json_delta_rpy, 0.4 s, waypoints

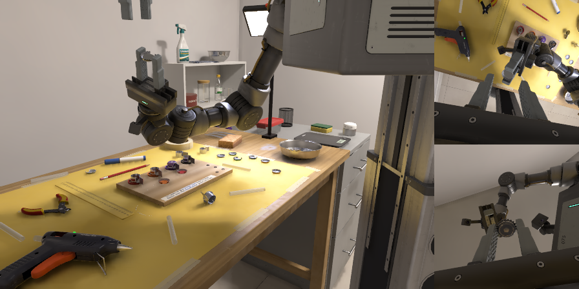R 424 -92 349, -10 55 83, -84 40 -36, 31. L 440 -80 434, 2 -14 -99, -50 -86 11, 42. Base. Camera 291 580 357, -1 -96 -28, -100 1 0

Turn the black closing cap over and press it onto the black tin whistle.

{"right": {"position": {"x": -26.3, "y": -48.3, "z": -103.9}, "rotation": {"roll": -51.1, "pitch": -11.3, "yaw": 3.8}, "grip": 0.24}, "left": {"position": {"x": -0.4, "y": 1.3, "z": 6.4}, "rotation": {"roll": 0.1, "pitch": 0.0, "yaw": 0.0}}, "base": {"forward": 0.1, "left": 0.0, "turn_left": 0.0}}
